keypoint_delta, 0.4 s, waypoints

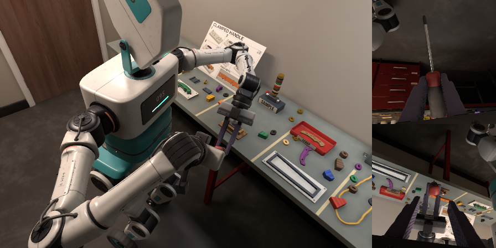R 99 568 478, 35 71 62, -87 0 49, 56. L 164 698 592, -33 75 -58, 87 0 -49, 27. Base. Camera 889, 3 70 72, 100 -5 0

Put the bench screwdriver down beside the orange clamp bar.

R500500500 L500500500476499513523500487 B607500501
